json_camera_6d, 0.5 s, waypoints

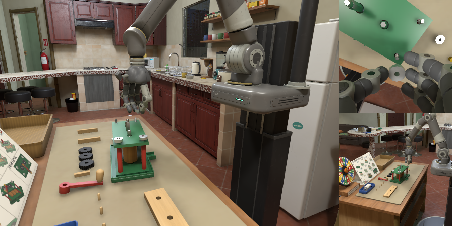R -130 -23 898, -1 96 26, -70 -19 68, 26, tips 0 -23 175, 30 21 177, 0 26 178, -30 22 177. Base. Camera 412, 0 -96 -26
{"arm": {"position": [-0.130, -0.023, 0.898], "rotation": [-0.711, 0.181, -0.679, -0.703, -0.193, 0.684], "gripper": 0.026, "thumb": [0.000, -0.023, 0.175], "index": [0.030, 0.021, 0.177], "middle": [0.000, 0.026, 0.178], "ring": [-0.030, 0.022, 0.177]}, "base": [0.000, 0.000, 0.000]}

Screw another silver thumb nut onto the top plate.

{"arm": {"position": [-0.142, -0.005, 0.891], "rotation": [-0.711, 0.181, -0.680, -0.703, -0.192, 0.685], "gripper": 0.011, "thumb": [0.000, -0.020, 0.174], "index": [0.030, 0.021, 0.177], "middle": [0.000, 0.020, 0.177], "ring": [-0.030, 0.023, 0.177]}, "base": [0.000, 0.000, 0.000]}
